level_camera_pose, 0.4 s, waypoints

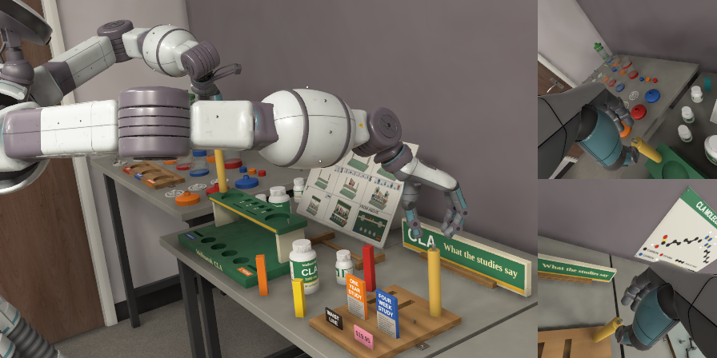R 286 530 1271, 0 100 0, 100 0 2, 39, tips 22 28 153, 33 87 154, 9 88 155. L -203 416 1919, 1 100 0, 16 0 -99, 37, tips 22 -29 153, 34 -87 155, 9 -87 154. Base. Camera 744, -3 29 96, 99 10 0
R572632568500600500600500502039t500500500i500500500m500500500 L449604730501600500516500401037t500500500i500500500m500500500 B500500500

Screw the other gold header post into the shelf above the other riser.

R571647567500600500600500502039m500501500 L449618730501600500516500401038
